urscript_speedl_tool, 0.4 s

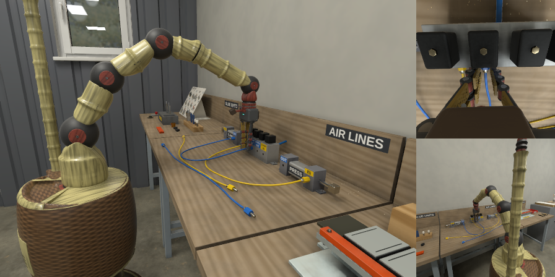R 182 316 1076, -1 100 0, 34 0 -94, 20. Base. Camera 365, 0 25 97, 100 0 0

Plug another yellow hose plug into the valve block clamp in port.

speedl(in_tool([0.000, 0.000, 0.000, 0.00, 0.00, 0.00]), a=5)
rq_move(197)
set_base([0.000, 0.000, 0.000])
